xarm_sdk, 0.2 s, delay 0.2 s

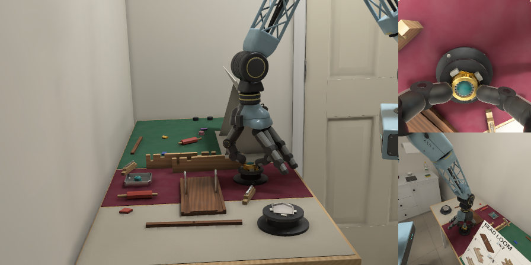R 521 217 49, 0 1 -100, -96 28 1, 30, tips 0 -28 157, 30 118 163, 0 25 160, -30 119 162. Base. Camera 226 1454 468, 33 -91 -25, -94 -33 -4
arm.set_servo_cartesian([520.9, 217.3, 48.6, 179.6, 0.3, -106.3])
arm.set_gripper_position(166)
arm.move_thumb(0.0, -27.8, 157.5)
arm.move_index(30.3, 117.6, 163.1)
arm.move_middle(0.0, 25.3, 159.5)
arm.move_ring(-30.3, 118.5, 162.3)
base.move(0.0, 0.0, 0.0)

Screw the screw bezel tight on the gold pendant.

arm.set_servo_cartesian([521.7, 217.2, 47.5, 179.8, -0.3, -156.0])
arm.set_gripper_position(85)
arm.move_thumb(0.0, -25.7, 156.4)
arm.move_index(30.3, 111.4, 167.7)
arm.move_middle(0.0, 20.3, 157.9)
arm.move_ring(-30.3, 109.7, 168.0)
base.move(0.1, 0.0, 0.0)
